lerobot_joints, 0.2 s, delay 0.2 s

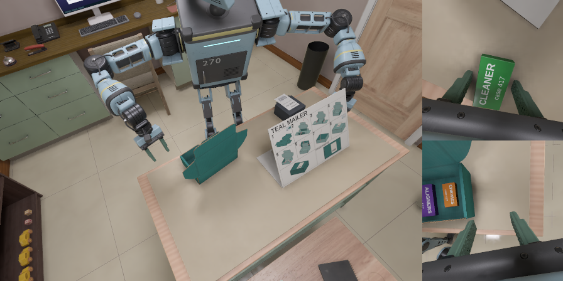R joints 118 72 -106 106 88 -57 2, 517 -370 169, 32 21 -93, 54 -84 0, 61. L joints 95 83 -103 92 86 -60 -42, 379 565 22, -1 1 -100, -79 -61 1, 70. Torso joints 441. Base. Camera 1071 -164 917, -61 3 -79, 17 98 -10
{"right_j1.pos": 118.3, "right_j2.pos": 71.6, "right_j3.pos": -106.5, "right_j4.pos": 106.2, "right_j5.pos": 88.0, "right_j6.pos": -56.7, "right_j7.pos": 2.3, "right_grip.pos": 55, "left_j1.pos": 94.5, "left_j2.pos": 82.9, "left_j3.pos": -102.9, "left_j4.pos": 91.6, "left_j5.pos": 86.0, "left_j6.pos": -60.2, "left_j7.pos": -42.2, "left_grip.pos": 64, "t1.pos": 441.4, "forward.pos": 0.0, "left.pos": 0.0, "turn_left.pos": 0.0}

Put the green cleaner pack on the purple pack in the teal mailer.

{"right_j1.pos": 118.3, "right_j2.pos": 71.6, "right_j3.pos": -106.5, "right_j4.pos": 106.2, "right_j5.pos": 88.0, "right_j6.pos": -56.7, "right_j7.pos": 2.3, "right_grip.pos": 55, "left_j1.pos": 94.5, "left_j2.pos": 82.9, "left_j3.pos": -102.9, "left_j4.pos": 91.6, "left_j5.pos": 86.0, "left_j6.pos": -60.2, "left_j7.pos": -42.2, "left_grip.pos": 58, "t1.pos": 441.4, "forward.pos": -0.1, "left.pos": 0.1, "turn_left.pos": 0.0}
